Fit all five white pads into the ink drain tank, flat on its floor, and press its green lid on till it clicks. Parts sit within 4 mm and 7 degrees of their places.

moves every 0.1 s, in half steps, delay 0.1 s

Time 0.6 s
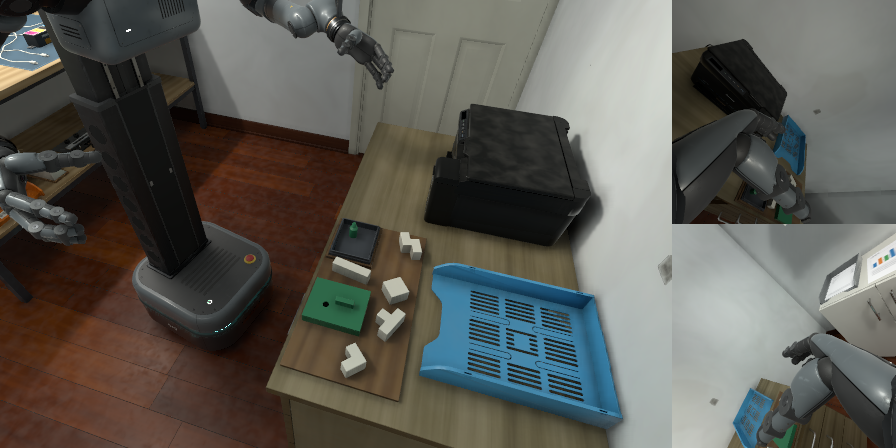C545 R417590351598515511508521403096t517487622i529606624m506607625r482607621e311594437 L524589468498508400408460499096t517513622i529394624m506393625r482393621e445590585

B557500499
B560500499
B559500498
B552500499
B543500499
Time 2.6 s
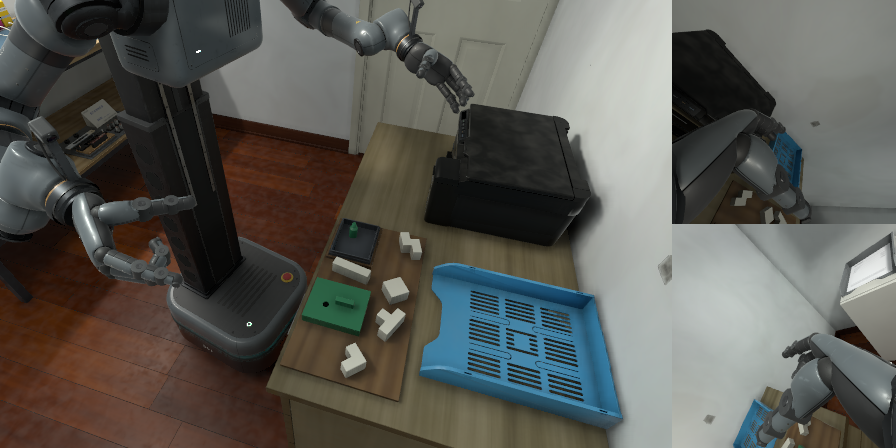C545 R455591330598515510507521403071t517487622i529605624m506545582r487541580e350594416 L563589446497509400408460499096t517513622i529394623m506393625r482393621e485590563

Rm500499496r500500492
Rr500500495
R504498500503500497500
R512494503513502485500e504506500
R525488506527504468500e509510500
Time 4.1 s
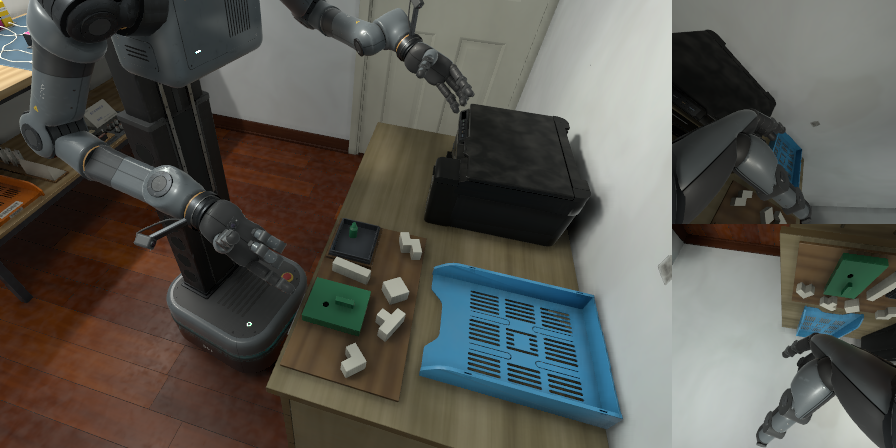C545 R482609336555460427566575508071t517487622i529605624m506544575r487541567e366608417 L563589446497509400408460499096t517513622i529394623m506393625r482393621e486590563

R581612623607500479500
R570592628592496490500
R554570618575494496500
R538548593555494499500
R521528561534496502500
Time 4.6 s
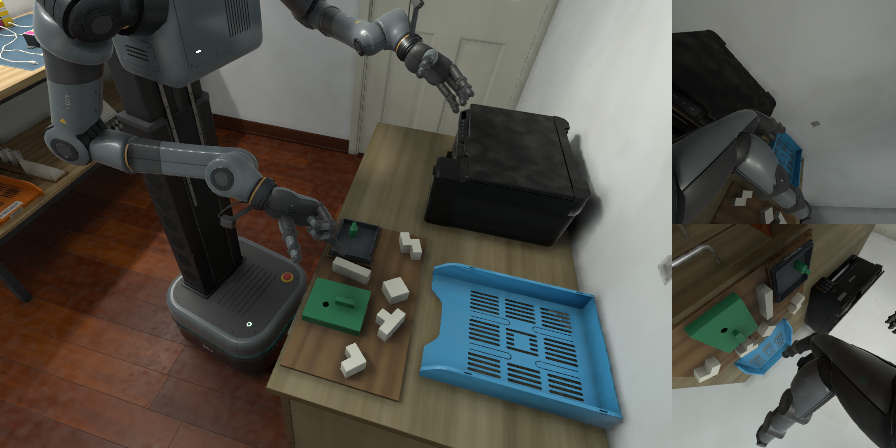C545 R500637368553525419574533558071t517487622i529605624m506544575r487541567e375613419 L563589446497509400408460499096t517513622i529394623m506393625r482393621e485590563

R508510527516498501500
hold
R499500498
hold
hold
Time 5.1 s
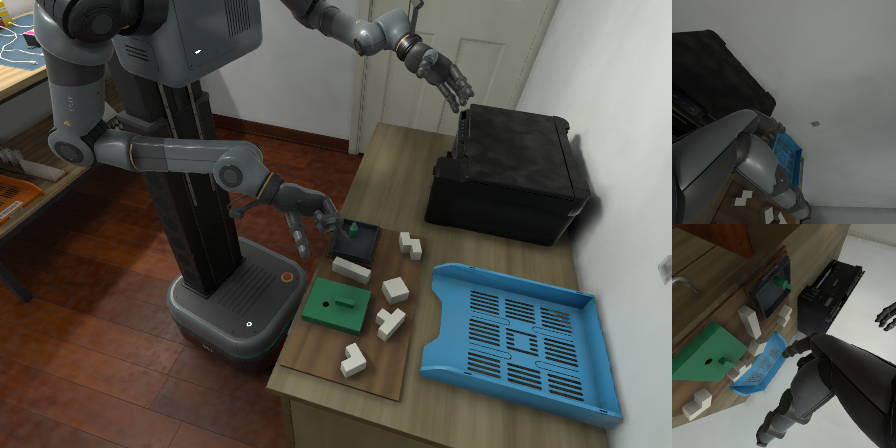C545 R502639374553534423573527563071t517487622i529605624m506544575r487541567e376613419 L563589446497509400408460499096t517513622i529394623m506393625r482393621e486590563

hold
hold
R499500498
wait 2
R513502505513496505500t500501500i500497501
R532508512529494511500t500506502i499488502
R547514516548490518500t500512502i498484502
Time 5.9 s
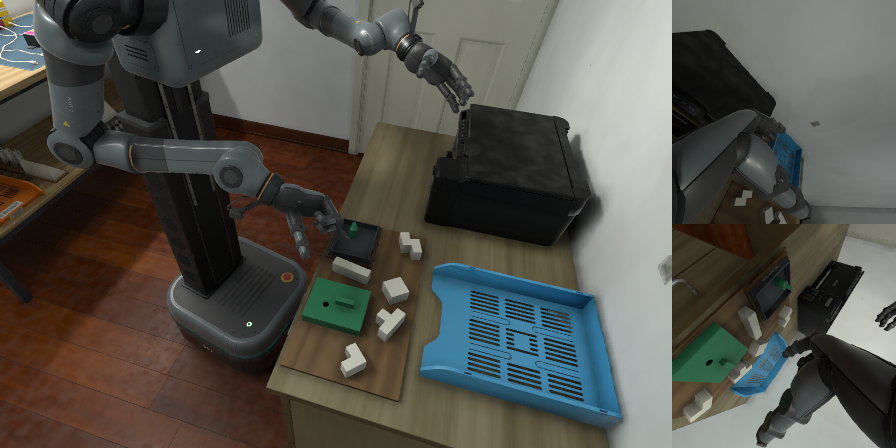C545 R503640374554537424572526564070t517487622i529605624m506544575r487541567e377614416 L563589446497509400408460500096t517513622i529394623m506393625r482393621e486590563

R554518517563486526500t500514501i499487500e570514393
R556524516571484529500t500511500i499490500e586506394
R556530516572484528500t500509499i499490499e591500412
R545534512561486523500t500511500i500495500
R535538508542492516500t500506500i500495500
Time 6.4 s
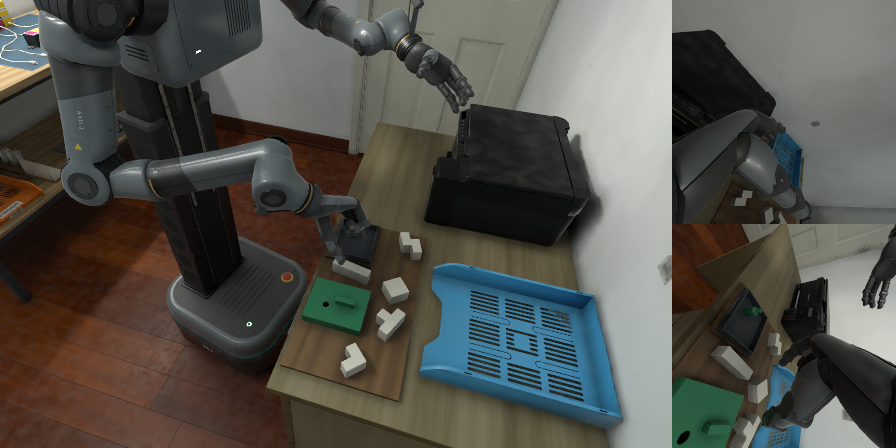C545 R517647380546581464560500580044t517504624i527585625m506544575r487541567e396617391 L563589446497509400408460499096t517513622i529394623m506393625r482393621e485590563

R520534504521496508500t500505500
R506522504508498503500t500503500
R501510502
Rt500502500i500496500
Rt499500500i500499500
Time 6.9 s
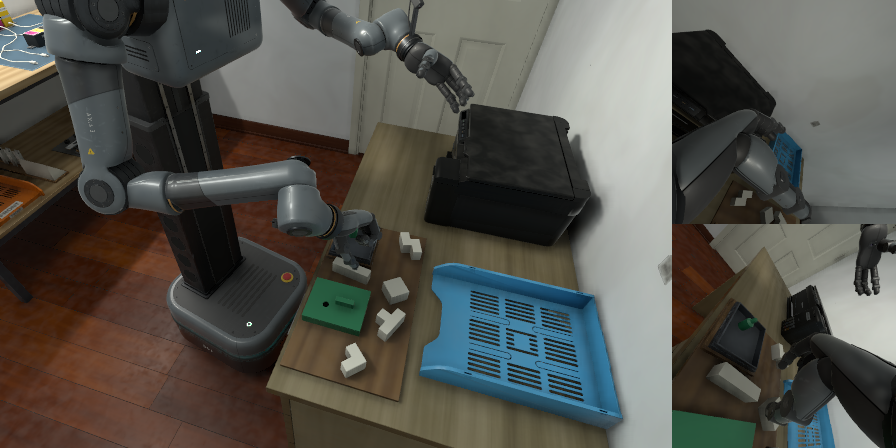C545 R522655383541590484557489581033t517512624i527580625m506544575r487541567e404616387 L563589446497509400408460499096t517513622i529394623m506393625r482393621e486590563

Rt500502500i500497500
Rt500501500i500502500
hold
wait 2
R503514503502502499500t500503500i500497500
R505528506t500505500i500495500
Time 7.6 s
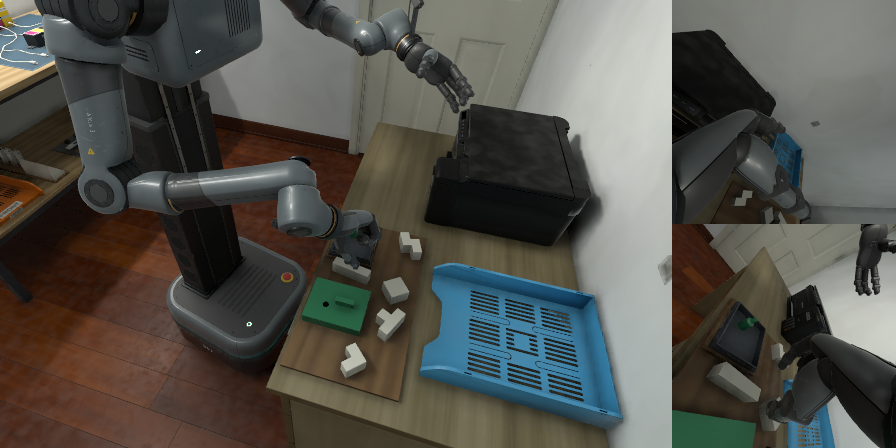C545 R522655383541590484557489581031t517514624i526579625m506544575r487541567e404616387 L563589446497509400408460499096t517513622i529394623m506393625r482393621e486590563

R505542506501502502500
R503550503t500504500i500495500
R501552502t500499500i500499500
R500546500t500505499i499494499m500500499r500500499
R500534500t500501500i500498500m500501500r500499500e505502511
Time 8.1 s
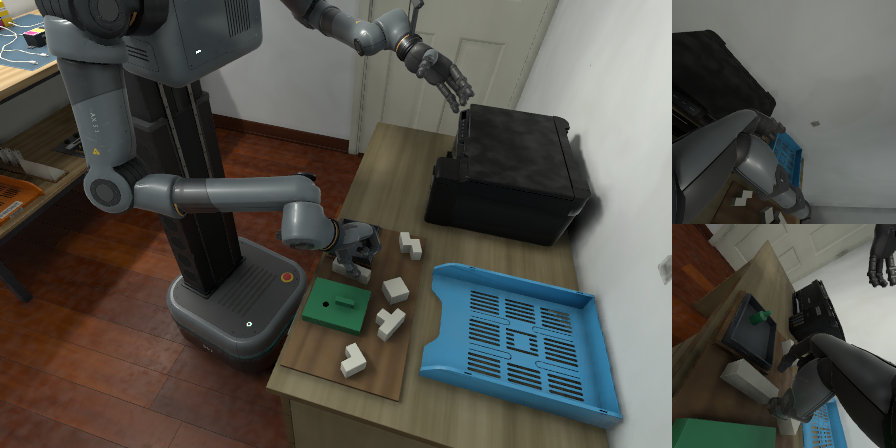C545 R523666384540590484559488580023t517518624i526573625m506544575r487541567e406617388 L563589446497509400408460499096t517513622i529394623m506393625r482393621e486590563

R500520500t500503500i500496500m500500499
R498510501t500508499i499492498m500500498r500500498
Rt500501500i500501500m500500501r500501500
Rm500500501
Rr500500502
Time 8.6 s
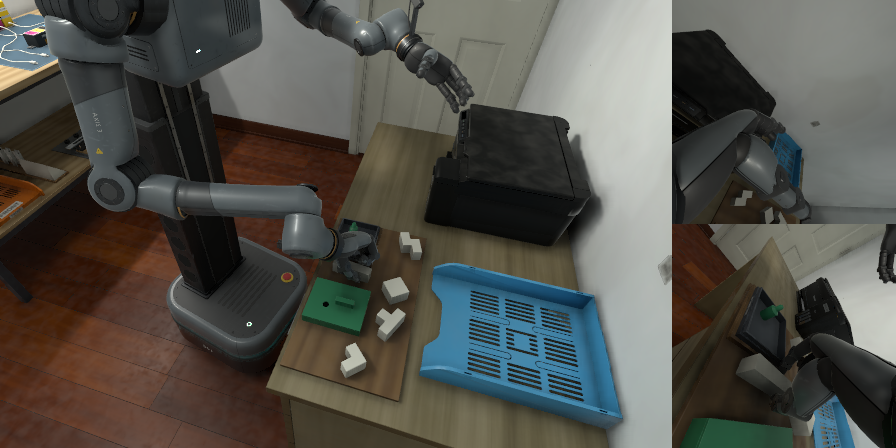C545 R523672384540590484559488580014t517524623i525566624m506544573r487540565e407617390 L563589446497509400408460499096t517513622i529394623m506393625r482393621e485590563

Rt501505500i500498500
Ri500496500
hold
hold
hold
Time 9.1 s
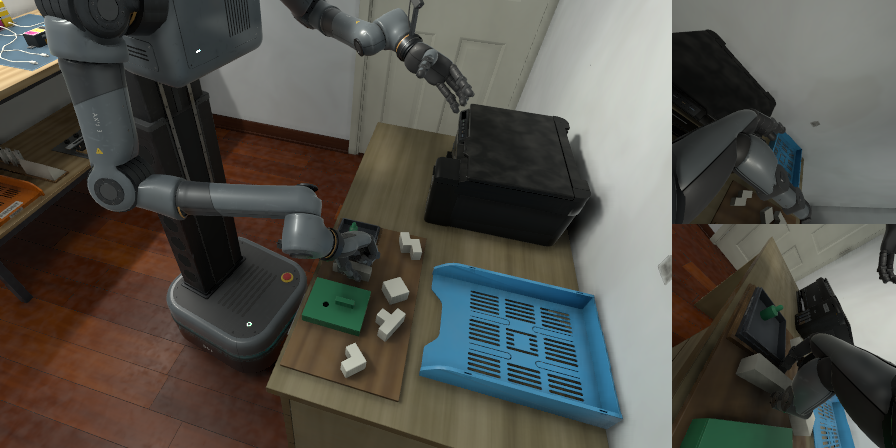C545 R523672384540590484559488580011t518527623i525566625m506544575r487540567e407617390 L563589446497509400408460499096t517513622i529394623m506393625r482393621e485590563

hold
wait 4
Rt499502500i500496500
hold
Rt499502500i500496500
hold
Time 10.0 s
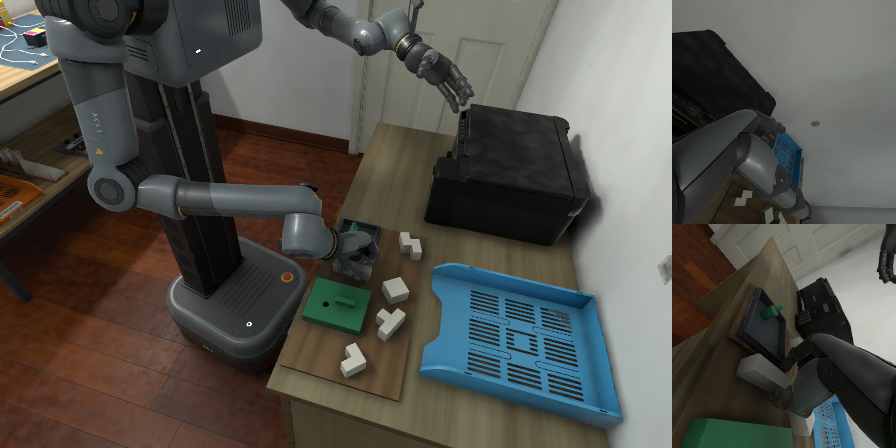C545 R523672384540590484559488580009t517528623i525564625m506544575r487540567e407617390 L563589446497509400408460499096t517513622i529394623m506393625r482393621e485590563

Rt501509498i499491497m500500498r500500498
Rt502516495i499485494m500500497r500500497
Rt502518494i498483493
Rt503519494i499483493m500500497r500500497
Rm500500497r500500497
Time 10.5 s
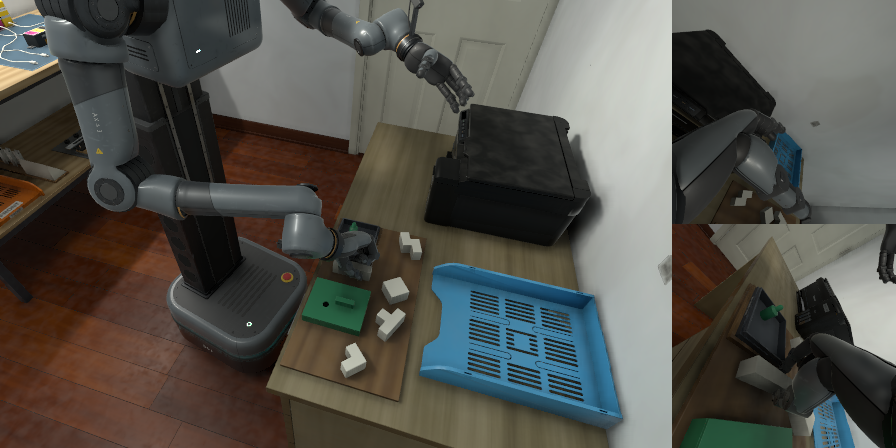C545 R523672384540590484559488580006t516531623i525562624m506544572r487540565e407617390 L563589446497509400408460499096t517513622i529394623m506393625r482393621e485590563

Rm500500497r500500497
Rm500500497r500500497
R500494500
R500488500m500500497r500500497
R500476500
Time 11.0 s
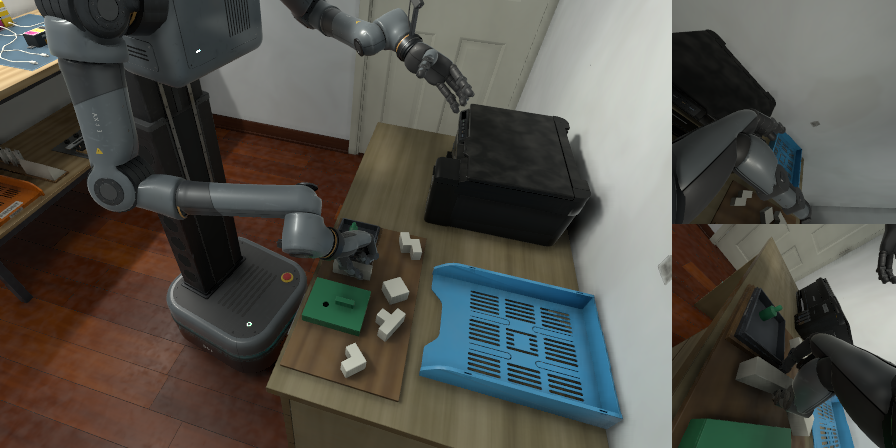C545 R523671384540590484559488580005t515531623i525561624m506544568r487540560e407617390 L563589446497509400408460499096t517513622i529394623m506393625r482393621e485590563

R500460500t505518495m500500497r500501498
R503446512
R505436535502498499500
R513442567502492499500t505518494m500501499r500501499
R520464596500486500500e521508526
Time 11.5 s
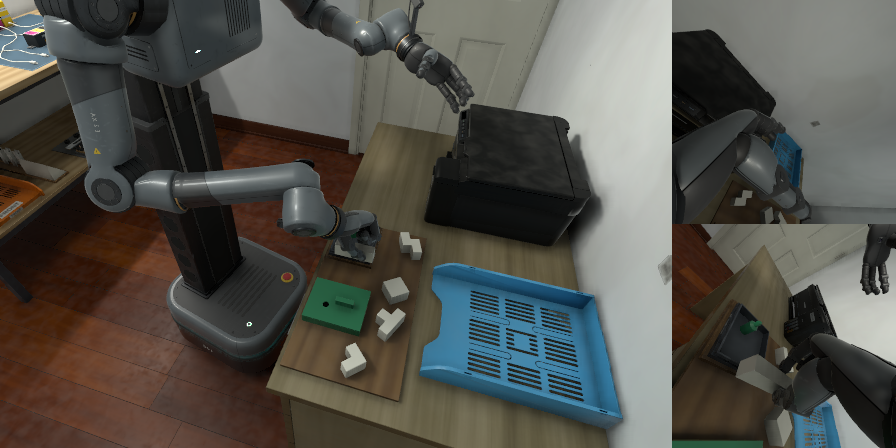C545 R524658389541590485558488581005t516531623i525561624m506544564r487541558e406617389 L563589446497509400408460499096t517513622i529394623m506393625r482393621e485590563

R522486611500484500500e527510534
R522500609500482500500e528508531
R518514591500486500500e523504516
R514528564500490500500e515498495
R506532537e509496487
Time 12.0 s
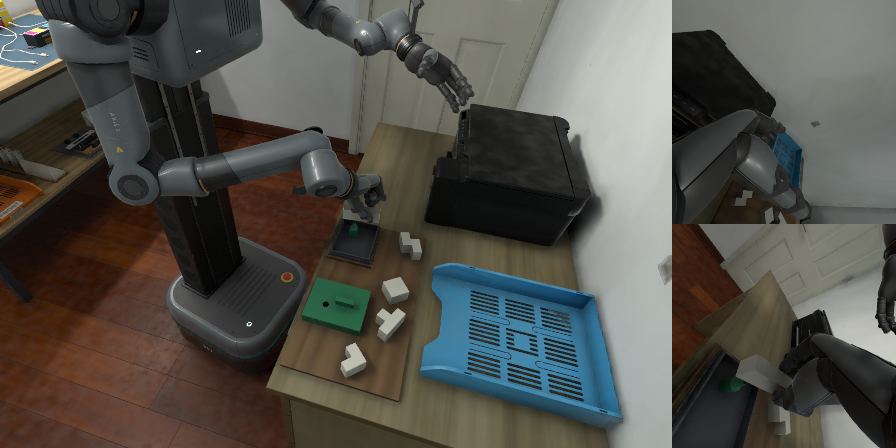C545 R529657416542590490546488588006t516531623i525561624m506545564r487542557e412619396 L563589446497509400408460499096t517513622i529394623m506393625r482393621e485590563

R502526514
R499516503
R500506500
hold
hold
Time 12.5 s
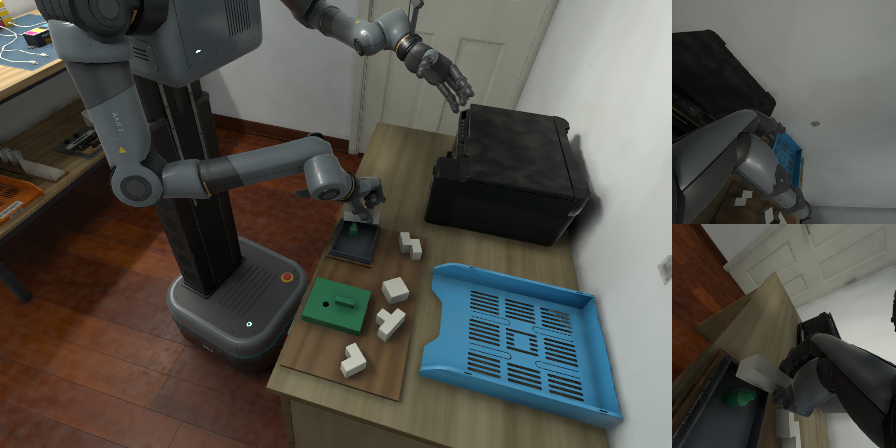C545 R529662419542590491545488589006t516531623i525561624m506545564r487542557e413618395 L563589446497509400408460499096t517513622i529394623m506393625r482393621e485590563

hold
Rt506518494r500501499
hold
hold
R499502498502510504500
R500504496502518508500e500502509
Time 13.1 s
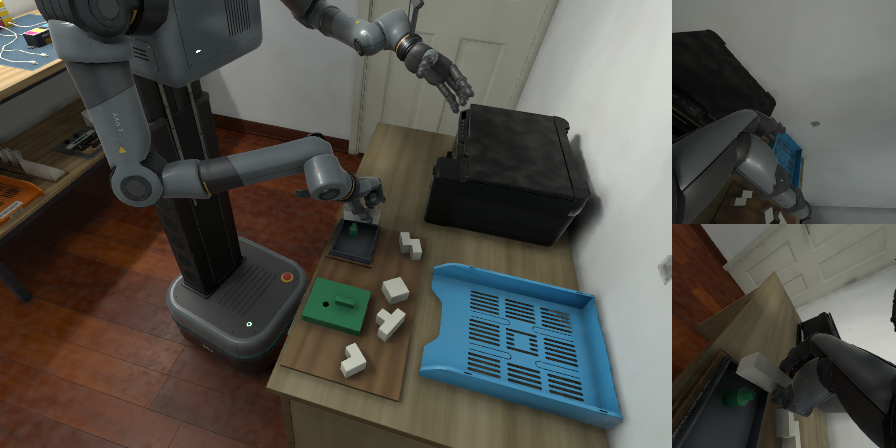C545 R529662419542590491545488588006t517531623i525562624m506545564r486543556e413618395 L563589446497509400408460499096t517513622i529394623m506393625r482393621e485590563

R500508496502516508500e502500499
R501510497502510504500e501498493
R500512500501504502500e500500496
R500516500
R500520500
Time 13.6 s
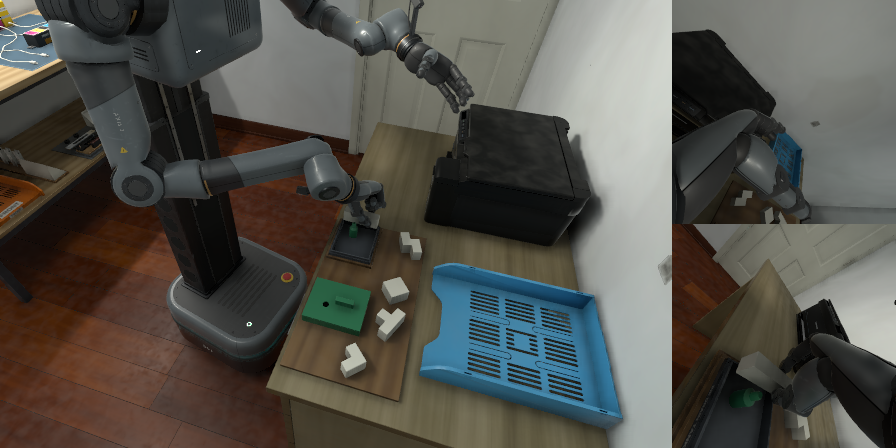C545 R529665418536592488555490583006t517531623i525562624m506545564r486543556e413618395 L563589446497509400408460499096t517513622i529394623m506393625r482393621e485590563

R498520501
R498518501
R498518501
hold
hold
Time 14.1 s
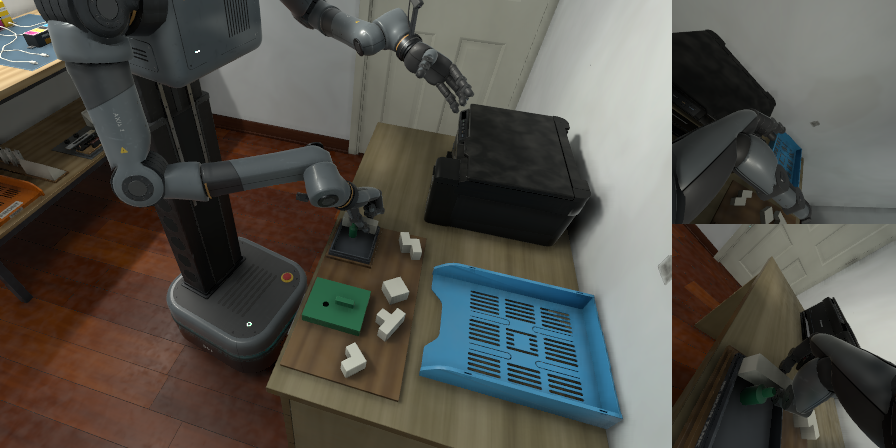C545 R529669418536592488555490583006t517530623i525561624m506545564r486543556e413619395 L563589446497509400408460499096t517513622i529394623m506393625r482393621e486590563

R500500500
hold
hold
hold
hold
hold
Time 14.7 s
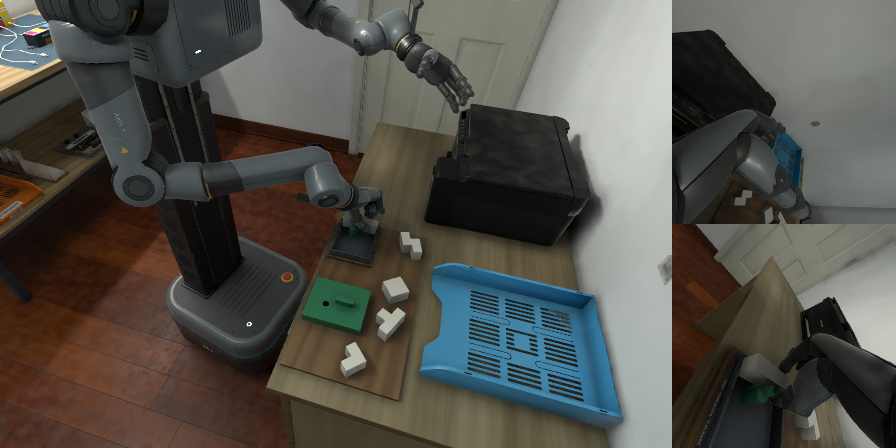C545 R529669418536592488555490583006t517530623i525561624m506545564r486543556e413619395 L563589446497509400408460499096t517513622i529394623m506393625r482393621e486590563

Rt502510498i499492498
Rt500499500i500499500
Ri500501500
Rt500498500i500501500
Rt500499500i500502500
Rt500498500i500503500
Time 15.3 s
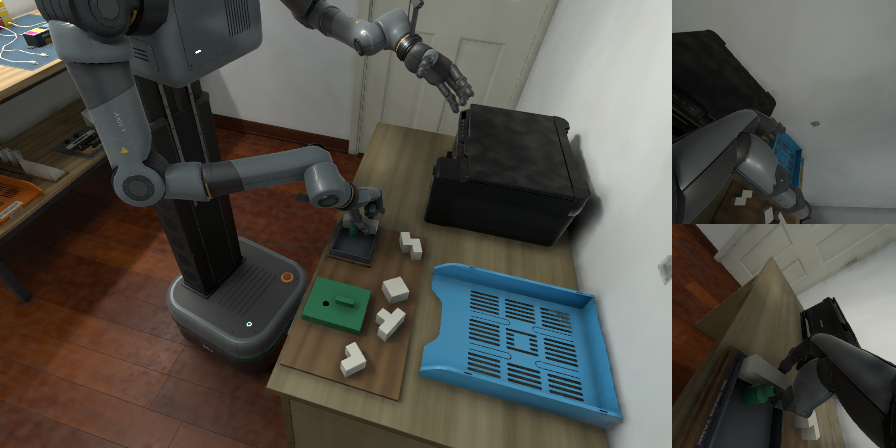C545 R529669418536592488555490583010t516528623i525563624m506545564r486543556e413619395 L563589446497509400408460499096t517513622i529394623m506393625r482393621e486590563

Rt500497500i500503500
hold
Rm500499504r500499503
Ri500502500m500499507r500499505
Rm500498508r500499505
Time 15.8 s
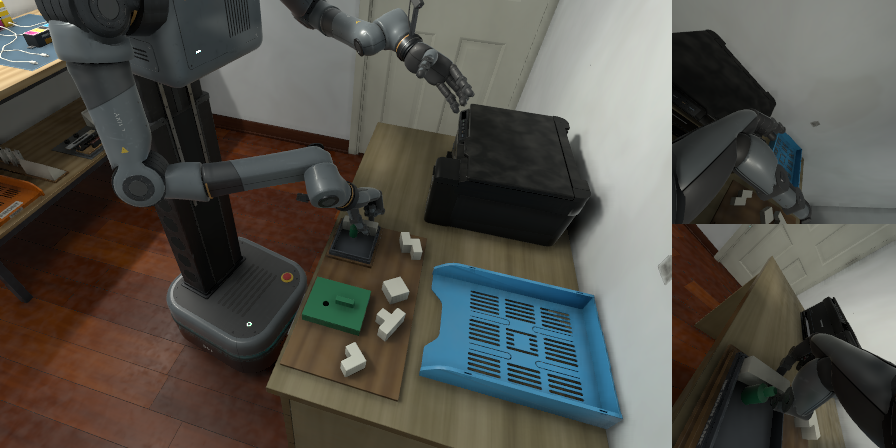C545 R529669418536592488555490583014t516525623i525566624m506545564r486543556e413619395 L563589446497509400408460499096t517513622i529394623m506393625r482393621e486590563

Rm500500506r500499505
Ri500501500m500500504r500499505
Rr500499505
Rm500500502
hold
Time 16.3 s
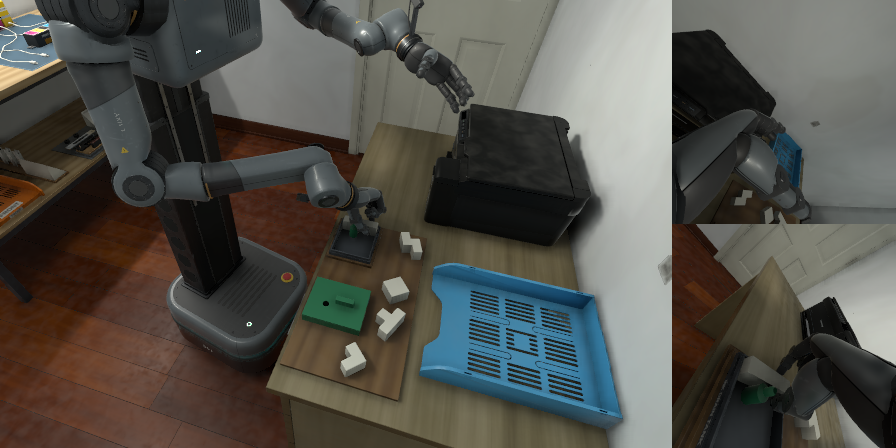C545 R529669418536592488555490583015t516525623i525568624m506544574r487541565e413619395 L563589446497509400408460499096t517513622i529394623m506393625r482393621e486590563

hold
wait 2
R500490500t501493500i501507500
R498476496t500488500i501512500
R496456473501504502500t500487500i501513501
R492444444503508505500t500491500
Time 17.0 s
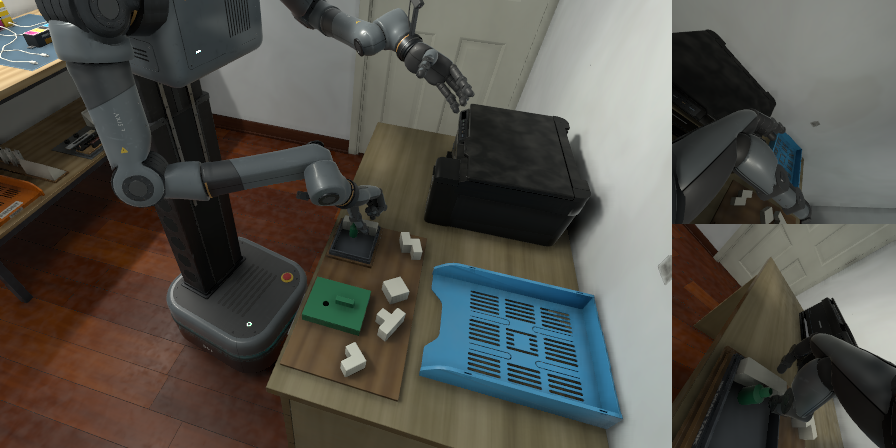C545 R529667418536592488555489583023t517519624i526574624m506544575r487541566e413618395 L563589446497509400408460499096t517513622i529394623m506393625r482393621e486590563

R489456415504514509500
R487476389505520511500i500501500e493490470
R487490381506526513500
R487498381509528514500
R488500378509530516500
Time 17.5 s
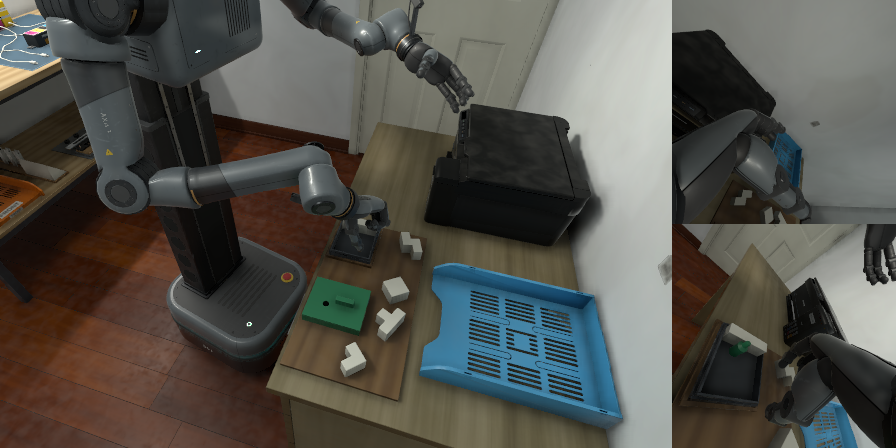C545 R526657394527595486568491573036t517510624i527582625m506544575r487541566e411616387 L563589446497509400408460499096t517513622i529394623m506393625r482393621e485590563

R487498376511532515500
R484500375513532514500
R485500377513530514500
R486500379512530512500e523482468
R485500377511528510500e525480469
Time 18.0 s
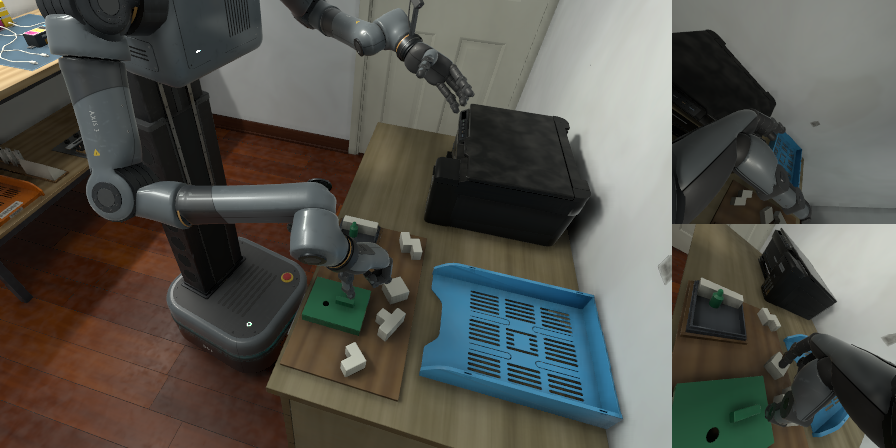C545 R522658361510599492587495550036t517510624i527582625m506544575r487541566e414612377 L563589446497509400408460499096t517513622i529394623m506393625r482393621e485590563

R484502384510524508500
R487508396509520505500
R491522423506514504500
R493530451503508503500
R496528478501504502500
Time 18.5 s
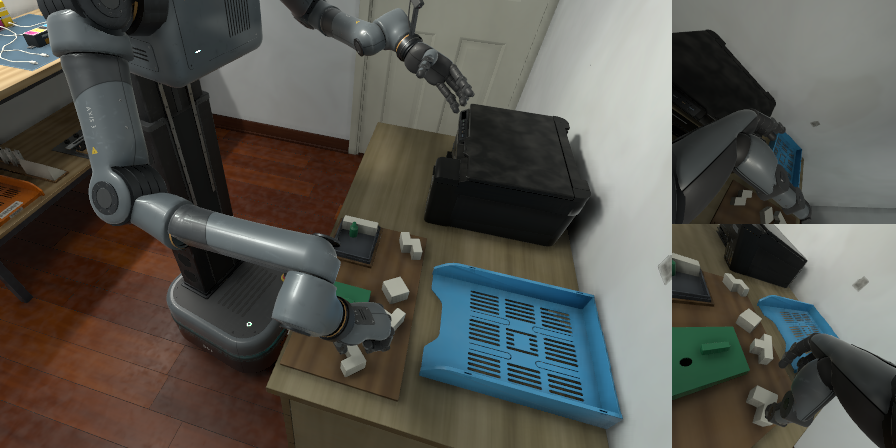C545 R519660332502600501595498531036t517510624i527582625m506544575r487541566e422606369 L563589446497509400408460499096t517513622i529394623m506393625r482393621e485590563

R498520492
R500510500
hold
hold
hold
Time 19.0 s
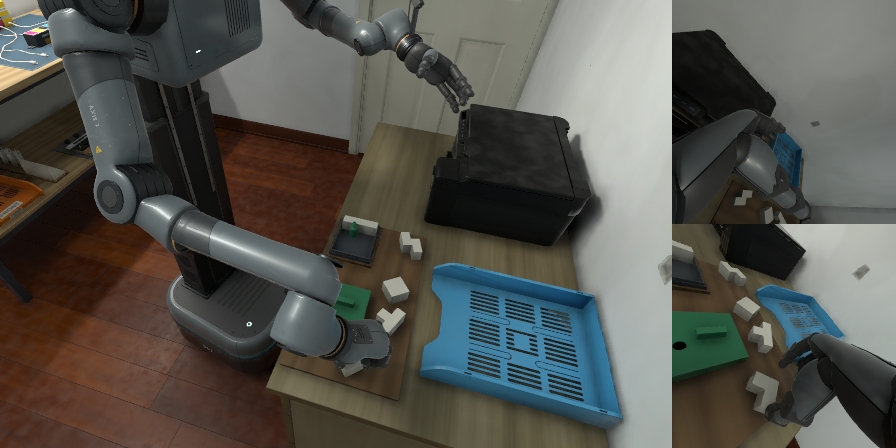C545 R518665329501600502596498529036t517510624i527582625m506544575r487541566e424605368 L563589446497509400408460499096t517513622i529394623m506393625r482393621e485590563

hold
R500500500
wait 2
R493514499
R487526500
R489528501
R496522502
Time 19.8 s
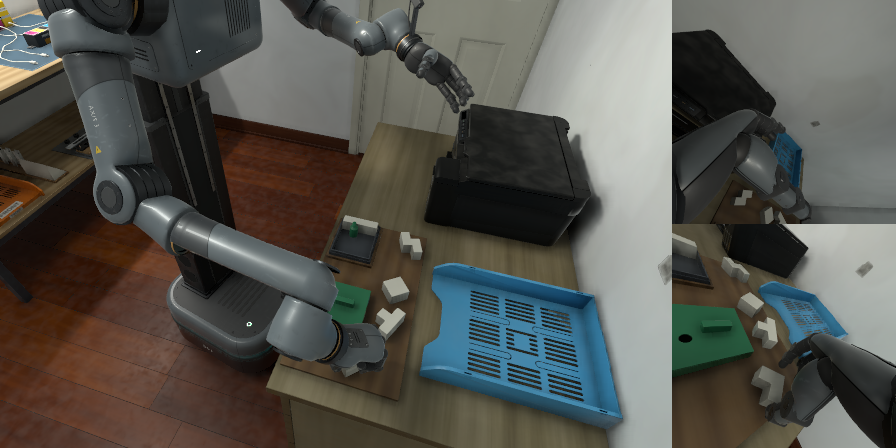C545 R517669329501600502596498529036t517510624i527582625m506544575r487541566e423605369 L563589446497509400408460499096t517513622i529394623m506393625r482393621e485590563

R500512500
R500504500
hold
hold
Rt501507500i499493500
Ri499495500
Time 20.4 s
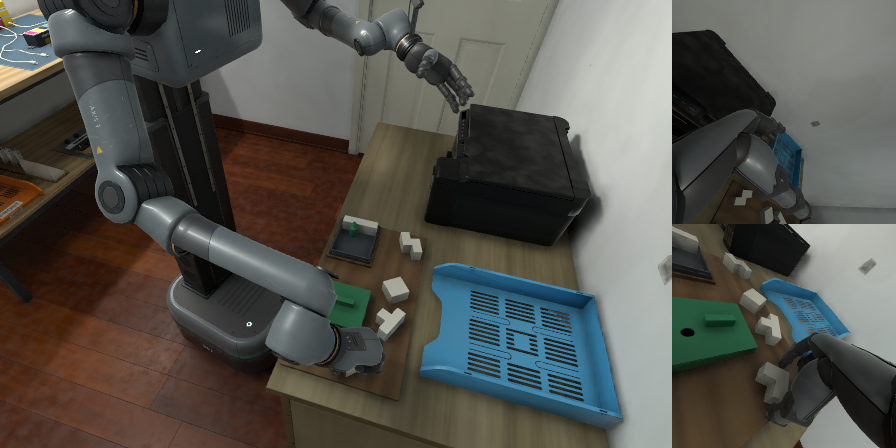C545 R516671329501600502596498529036t517510624i527582625m506544575r487541566e424605369 L563589446497509400408460499096t517513622i529394623m506393625r482393621e485590563

Ri500495500
Ri500495500
hold
Rt500501500i499495500
Ri499496500
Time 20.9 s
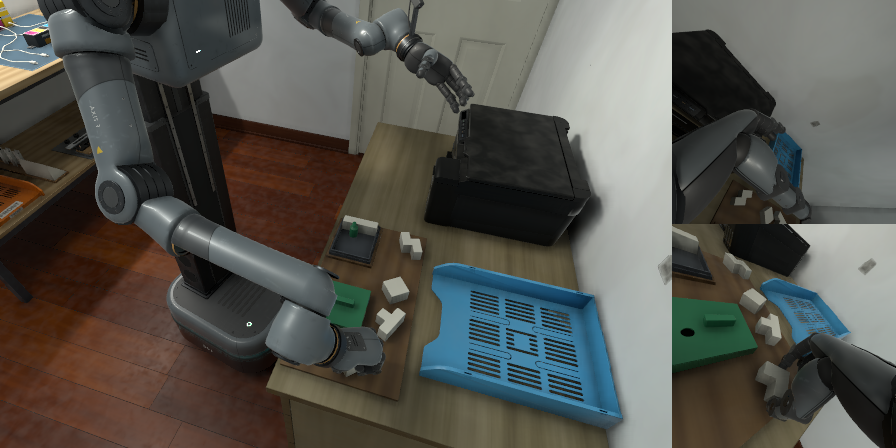C545 R516671329501600502596498529026t518516624i526574625m506544575r487541566e424605369 L563589446497509400408460499096t517513622i529394623m506393625r482393621e485590563

Rt501502500
Rt501504500i500496500
Rt501505500
Rt501506500
Rt501506500
hold
R500494500
R500484500
R500470500
R500458504
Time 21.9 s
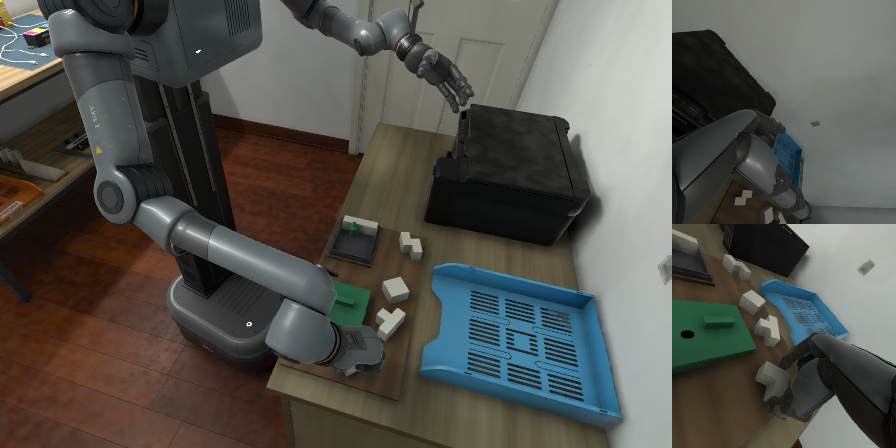C545 R516669329501600502596498529024t518518624i526573626m506544575r487541566e423605369 L563589446497509400408460499096t517513622i529394623m506393625r482393621e485590563

R501446517
R503440536500504500500
R508450569500516500500
R510470599500528500500
R512486613500536500500e472546577
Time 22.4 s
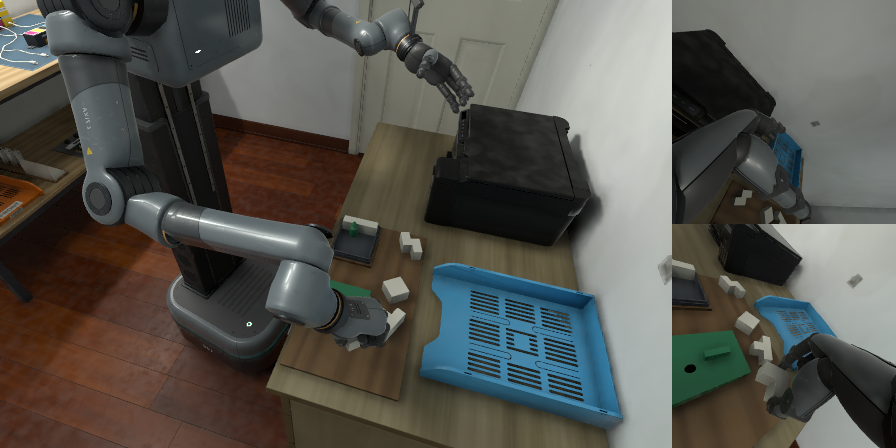C545 R517656337501600501597498524024t518518624i526573626m506544575r487541566e417608371 L563589446497509400408460500096t517513622i529394623m506393625r482393621e486590563

R512494618502540499500e481544592
R512500618502544499500e488538598
R513500615500546500500e488524580
R513500615500544500500e487514552
R512500613500542500500e491506524
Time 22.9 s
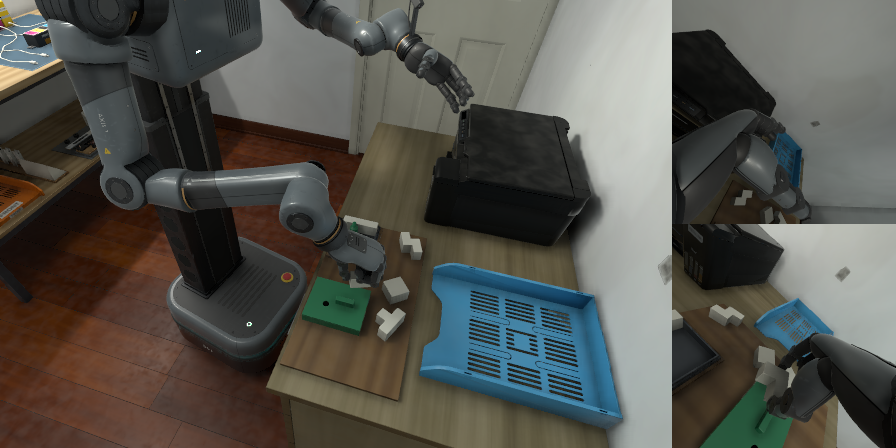C545 R520654369502600501599498485024t518518624i526573626m506544575r487541566e410618394 L563589446497509400408460500096t517513622i529394623m506393625r482393621e486590563

R511506605500536500500e500502509
R510512592500528500500e508500507
R507524567502518499500e508500503
R505532540503510501500e504500505
R501530517e503502505
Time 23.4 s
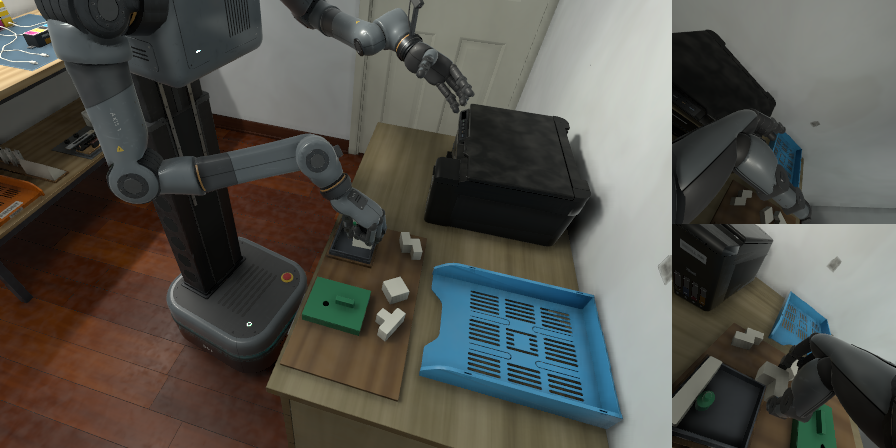C545 R523656395502600500590498457024t518518624i526573626m506544575r487541566e410619398 L563589446497509400408460499096t517513622i529394623m506393625r482393621e485590563

R500520504500502500500e500502504
R498510501
hold
R500500500
hold
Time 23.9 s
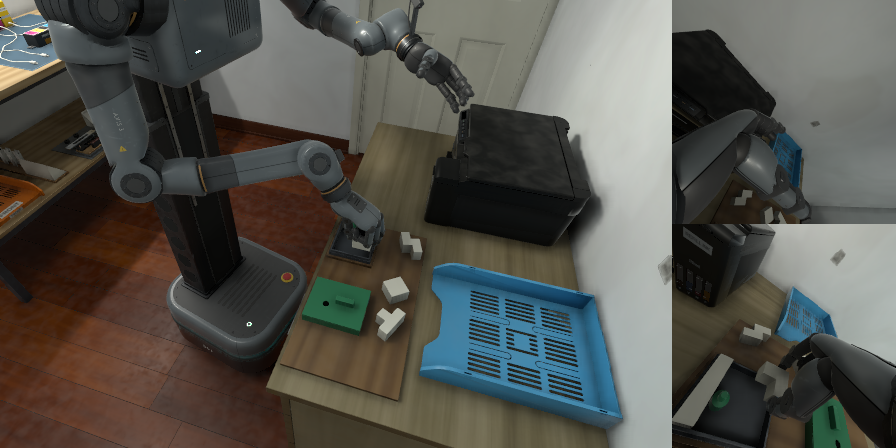C545 R523661397502600500589498455024t518518624i526573626m506544575r487541566e410619399 L563589446497509400408460499096t517513622i529394623m506393625r482393621e486590563

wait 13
R497502497
R494504496500502500500
R497506497
R499510498
R500516500
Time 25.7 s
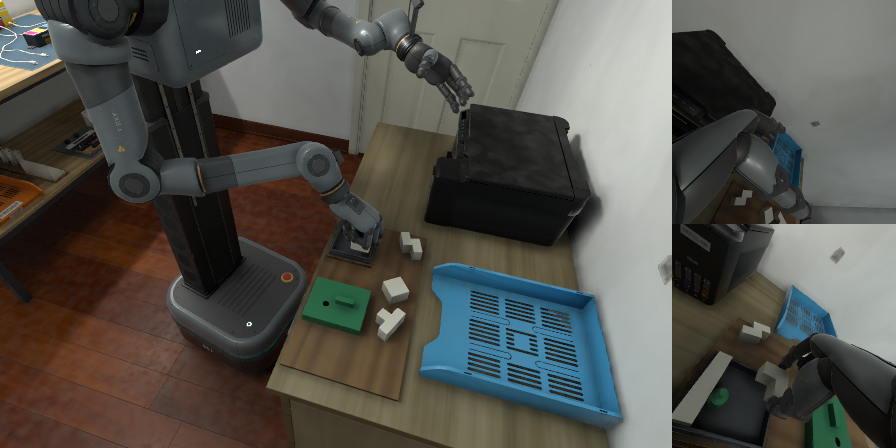C545 R522662397502600500589498454024t518518624i526573626m506544575r487541566e410620399 L563589446497509400408460499096t517513622i529394623m506393625r482393621e486590563

R500522500
R500524500
R500524500
R498518501
R500512500
